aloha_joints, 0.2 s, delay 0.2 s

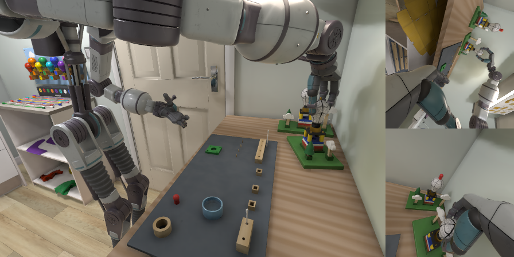R joints 85 18 -89 60 85 -44 -7, 868 50 179, 1 0 -100, 67 74 1, 53, tips 21 19 153, 34 92 155, 9 93 154. L joints -33 19 0 119 128 -44 40, 318 127 146, 30 -72 62, -69 29 66, 119, tips 21 14 152, 30 -130 154, 6 -130 154. Torso joints 564. Base. Camera 631 -689 415, -26 88 -40, 96 25 -7
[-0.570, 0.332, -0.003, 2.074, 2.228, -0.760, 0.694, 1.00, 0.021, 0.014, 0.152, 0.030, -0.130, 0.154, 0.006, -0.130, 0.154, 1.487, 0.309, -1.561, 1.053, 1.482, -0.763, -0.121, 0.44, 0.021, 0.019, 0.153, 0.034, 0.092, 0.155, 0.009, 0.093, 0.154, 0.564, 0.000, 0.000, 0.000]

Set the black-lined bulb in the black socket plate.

[-0.569, 0.333, -0.002, 2.076, 2.228, -0.760, 0.694, 1.00, 0.022, 0.014, 0.152, 0.030, -0.130, 0.154, 0.006, -0.130, 0.154, 1.516, 0.316, -1.639, 1.191, 1.010, -0.850, 0.748, 0.31, 0.023, 0.032, 0.152, 0.033, 0.086, 0.154, 0.009, 0.086, 0.154, 0.563, 0.000, 0.000, 0.000]
